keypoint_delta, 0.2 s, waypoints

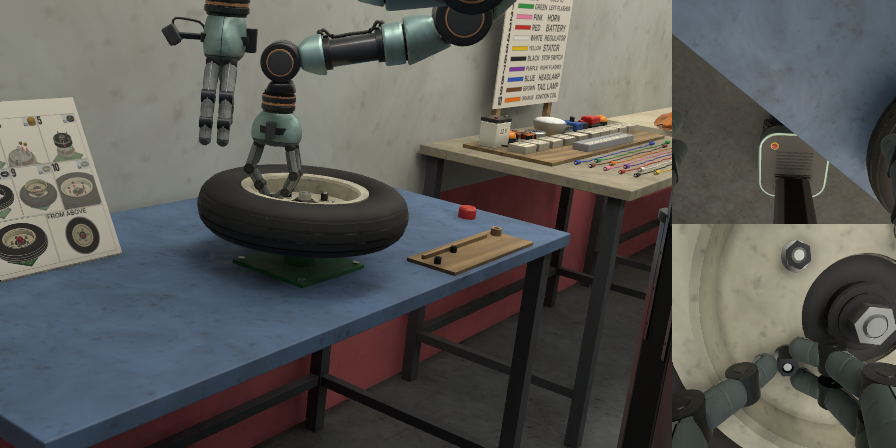R -80 388 1562, 0 100 -1, 97 0 -23, 7, tips 0 -13 146, 12 12 146, -12 12 146. L -139 213 1212, 0 100 0, -1 0 100, 126, tips 0 75 145, 12 -74 147, -12 -74 147. Base. Camera 528, 2 27 96, 100 -9 0

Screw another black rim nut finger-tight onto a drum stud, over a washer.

R500500500508501498494501501t500512495i500492497m500492497 L500500500500500500500500500 B501501500
